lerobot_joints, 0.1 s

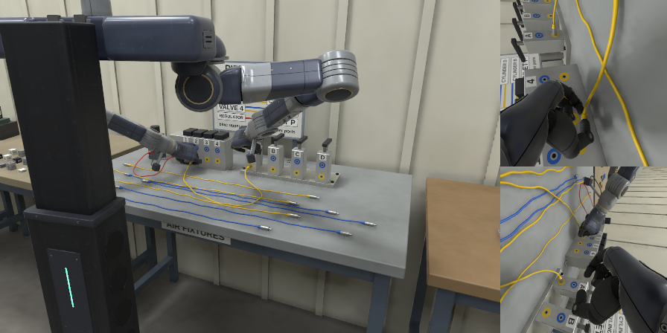R joints 76 92 -124 116 -15 -8 32, 480 -224 994, 75 -13 -64, 17 98 1, 12, tips 17 28 107, 17 66 108, 7 43 74, -10 40 66, -21 39 59. L joints 28 71 -118 69 -16 -10 39, 647 69 873, 76 11 -64, -14 99 0, 2, tips 18 -34 106, 19 -58 108, 6 -43 67, -9 -40 59, -21 -39 54. Torso joints 646. Base. Camera -701 -522 1366, 92 23 -33, 24 -97 0
{"right_j1.pos": 75.7, "right_j2.pos": 92.3, "right_j3.pos": -123.8, "right_j4.pos": 116.4, "right_j5.pos": -14.7, "right_j6.pos": -8.0, "right_j7.pos": 32.2, "right_grip.pos": 12, "right_thumb_x.pos": 16.9, "right_thumb_y.pos": 28.0, "right_thumb_z.pos": 106.6, "right_index_x.pos": 17.3, "right_index_y.pos": 66.4, "right_index_z.pos": 107.9, "right_middle_x.pos": 6.6, "right_middle_y.pos": 43.3, "right_middle_z.pos": 73.8, "right_ring_x.pos": -9.9, "right_ring_y.pos": 39.9, "right_ring_z.pos": 65.8, "right_little_x.pos": -21.4, "right_little_y.pos": 39.2, "right_little_z.pos": 59.5, "left_j1.pos": 28.5, "left_j2.pos": 71.0, "left_j3.pos": -118.3, "left_j4.pos": 68.6, "left_j5.pos": -15.9, "left_j6.pos": -9.8, "left_j7.pos": 38.8, "left_grip.pos": 2, "left_thumb_x.pos": 18.1, "left_thumb_y.pos": -34.0, "left_thumb_z.pos": 105.9, "left_index_x.pos": 18.6, "left_index_y.pos": -57.8, "left_index_z.pos": 107.9, "left_middle_x.pos": 6.1, "left_middle_y.pos": -43.3, "left_middle_z.pos": 67.2, "left_ring_x.pos": -9.4, "left_ring_y.pos": -39.8, "left_ring_z.pos": 59.5, "left_little_x.pos": -21.0, "left_little_y.pos": -39.4, "left_little_z.pos": 53.7, "t1.pos": 646.4, "forward.pos": 0.0, "left.pos": 0.0, "turn_left.pos": 0.0}

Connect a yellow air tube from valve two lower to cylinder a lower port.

{"right_j1.pos": 75.7, "right_j2.pos": 92.3, "right_j3.pos": -123.8, "right_j4.pos": 116.3, "right_j5.pos": -14.7, "right_j6.pos": -8.0, "right_j7.pos": 32.2, "right_grip.pos": 12, "right_thumb_x.pos": 16.9, "right_thumb_y.pos": 28.0, "right_thumb_z.pos": 106.6, "right_index_x.pos": 17.1, "right_index_y.pos": 66.7, "right_index_z.pos": 107.7, "right_middle_x.pos": 6.6, "right_middle_y.pos": 43.4, "right_middle_z.pos": 73.9, "right_ring_x.pos": -9.9, "right_ring_y.pos": 40.3, "right_ring_z.pos": 66.1, "right_little_x.pos": -21.1, "right_little_y.pos": 39.2, "right_little_z.pos": 59.5, "left_j1.pos": 28.7, "left_j2.pos": 73.5, "left_j3.pos": -119.7, "left_j4.pos": 71.2, "left_j5.pos": -13.8, "left_j6.pos": -11.1, "left_j7.pos": 39.2, "left_grip.pos": 0, "left_thumb_x.pos": 18.1, "left_thumb_y.pos": -37.7, "left_thumb_z.pos": 104.3, "left_index_x.pos": 19.2, "left_index_y.pos": -53.3, "left_index_z.pos": 105.4, "left_middle_x.pos": 6.1, "left_middle_y.pos": -43.3, "left_middle_z.pos": 65.1, "left_ring_x.pos": -9.5, "left_ring_y.pos": -40.4, "left_ring_z.pos": 58.2, "left_little_x.pos": -20.9, "left_little_y.pos": -39.9, "left_little_z.pos": 52.4, "t1.pos": 646.4, "forward.pos": 0.0, "left.pos": 0.0, "turn_left.pos": 0.0}
